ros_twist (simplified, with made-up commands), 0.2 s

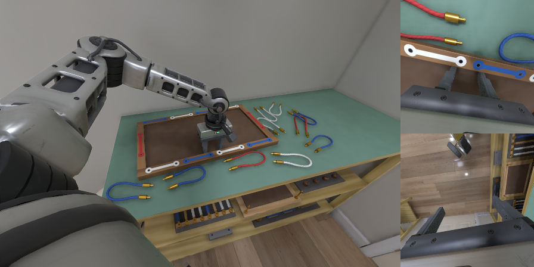R 301 -289 1054, 0 0 -100, 56 83 0, 110. L 459 241 869, 2 2 -100, -80 60 0, 50. Base. Head 35 41. Camera 110 51 1296, 61 43 -66, 58 -81 0

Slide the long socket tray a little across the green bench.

right_twist: {linear: {x: 0.000, y: 0.000, z: 0.000}, angular: {x: 0.00, y: 0.00, z: 0.00}}
right_gripper: {position: 0.110}
left_twist: {linear: {x: 0.007, y: 0.008, z: 0.029}, angular: {x: -0.01, y: 0.02, z: -0.01}}
left_gripper: {position: 0.028}
cmd_vel: {linear: {x: 0.000, y: 0.000}, angular: {z: 0.00}}
head: {pan: 0.00, tilt: 0.00}
